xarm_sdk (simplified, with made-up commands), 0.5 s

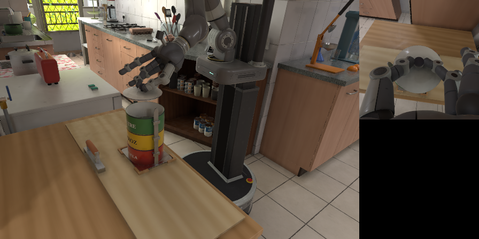R 606 339 281, 79 21 -57, 25 -97 0, 17, tips 0 -22 175, 30 98 175, 0 19 177, -30 99 175. Camera 861 1076 559, -42 -78 -46, -89 45 4
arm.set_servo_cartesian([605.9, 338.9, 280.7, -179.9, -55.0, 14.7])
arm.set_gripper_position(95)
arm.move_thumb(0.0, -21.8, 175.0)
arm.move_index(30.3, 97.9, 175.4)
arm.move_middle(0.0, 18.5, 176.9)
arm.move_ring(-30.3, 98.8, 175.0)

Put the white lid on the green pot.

arm.set_servo_cartesian([606.9, 358.3, 273.8, -179.8, -55.5, 15.1])
arm.set_gripper_position(12)
arm.move_thumb(0.0, -5.4, 168.9)
arm.move_index(30.3, 97.5, 175.6)
arm.move_middle(0.0, -6.4, 165.3)
arm.move_ring(-30.3, 98.4, 175.2)
